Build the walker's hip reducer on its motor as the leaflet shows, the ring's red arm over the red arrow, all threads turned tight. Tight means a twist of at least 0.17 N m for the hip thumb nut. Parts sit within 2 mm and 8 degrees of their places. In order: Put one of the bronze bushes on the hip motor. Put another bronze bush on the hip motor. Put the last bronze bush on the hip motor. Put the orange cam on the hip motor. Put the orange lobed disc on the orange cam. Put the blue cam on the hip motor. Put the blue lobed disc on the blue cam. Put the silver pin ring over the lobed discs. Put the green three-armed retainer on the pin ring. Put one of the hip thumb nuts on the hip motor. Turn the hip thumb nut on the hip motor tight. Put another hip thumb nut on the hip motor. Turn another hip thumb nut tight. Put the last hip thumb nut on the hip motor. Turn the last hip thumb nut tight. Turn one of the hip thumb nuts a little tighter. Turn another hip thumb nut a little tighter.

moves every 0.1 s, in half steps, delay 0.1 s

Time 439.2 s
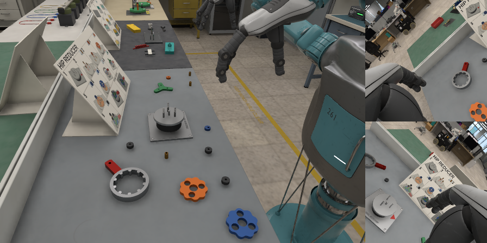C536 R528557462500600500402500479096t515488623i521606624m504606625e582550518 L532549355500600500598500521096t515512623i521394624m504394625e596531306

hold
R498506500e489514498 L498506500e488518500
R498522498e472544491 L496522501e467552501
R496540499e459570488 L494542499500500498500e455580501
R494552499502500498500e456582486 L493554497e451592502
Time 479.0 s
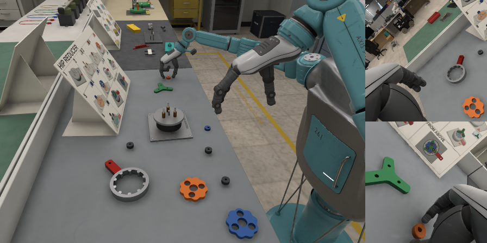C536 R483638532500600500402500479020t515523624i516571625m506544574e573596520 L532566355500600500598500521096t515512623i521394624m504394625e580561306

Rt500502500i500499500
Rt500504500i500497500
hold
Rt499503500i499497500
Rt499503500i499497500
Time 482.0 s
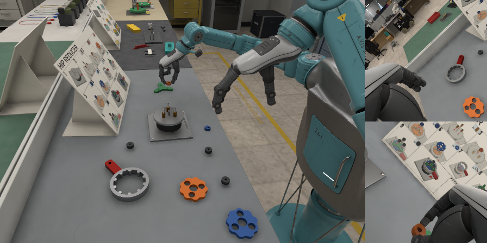C536 R486621482500600500402500480009t515530624i516563625m507544565e572593519 L532566355500600500598500521096t515512623i521394624m504394625e580561306

R507476372
R507476374
R506478378e444488438
R505484387e451484439
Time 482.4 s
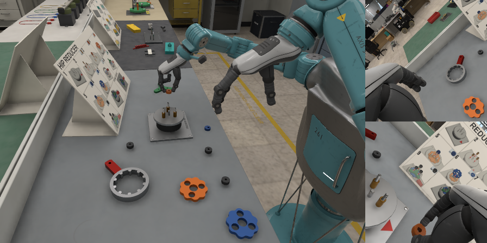C536 R487616455500600501402500481009t515530624i516563625m507544565e560592508 L532566355500600500598500521096t515512623i521394624m504394625e580561307

R506498407
R504514430
R502528461
R502532487
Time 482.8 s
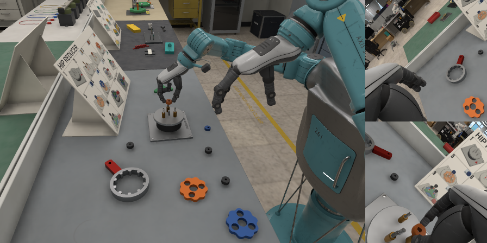C536 R489616433500600501402500481009t515530624i516563625m507544565e551591496 L532566355500600500598500521096t515512623i521394624m504394625e580561306

R500522500
hold
hold
hold
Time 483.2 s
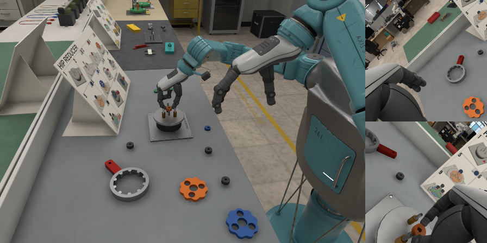C536 R489619433500600500402500481009t515530624i516563625m507544565e551593496 L532566355500600500598500521096t515512623i521394624m504394625e580561306

R500500500500502500500
R500502500
R500502500
R498504502
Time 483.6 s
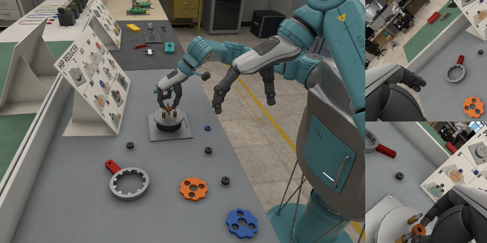C536 R489620433500600500402500482009t515530624i516563625m507544565e551593496 L532566355500600500598500521096t515512623i521394624m504394625e580561306

R498508502
R500510500
R500512500
R500512500
